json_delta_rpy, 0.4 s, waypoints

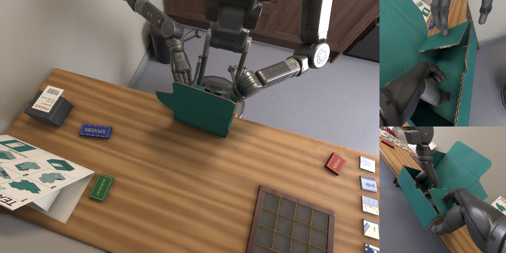R 370 -102 902, 35 23 -91, 79 44 42, 80, tips 15 0 125, 20 94 126, 4 96 125, -12 96 121, -28 96 106. L 442 34 837, 0 0 -100, -56 83 0, 35, tips 16 -20 124, 21 -69 124, 4 -71 125, -13 -73 122, -27 -75 109. Base. Camera 852 40 1590, -40 -10 -91, -28 96 1

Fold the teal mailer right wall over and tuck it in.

{"right": {"position": {"x": 30.3, "y": 5.9, "z": -8.3}, "rotation": {"roll": -6.2, "pitch": 5.5, "yaw": 14.7}, "grip": 0.57, "thumb": {"thumb_x": 0.5, "thumb_y": 12.7, "thumb_z": -0.4}, "index": {"index_x": 0.6, "index_y": -8.5, "index_z": 0.0}, "middle": {"middle_x": 0.0, "middle_y": -6.5, "middle_z": 0.0}, "ring": {"ring_x": 0.0, "ring_y": -3.3, "ring_z": 0.0}, "little": {"little_x": 0.0, "little_y": -3.3, "little_z": 1.6}}, "left": {"position": {"x": -2.8, "y": 0.7, "z": -14.7}, "rotation": {"roll": -0.6, "pitch": -0.2, "yaw": 0.0}, "grip": 0.21, "thumb": {"thumb_x": 0.0, "thumb_y": -7.0, "thumb_z": -1.0}, "index": {"index_x": 0.4, "index_y": -0.4, "index_z": 0.1}, "middle": {"middle_x": 0.0, "middle_y": -0.2, "middle_z": 0.1}, "ring": {"ring_x": 0.2, "ring_y": 0.4, "ring_z": -0.1}, "little": {"little_x": -0.1, "little_y": -0.4, "little_z": 0.7}}}
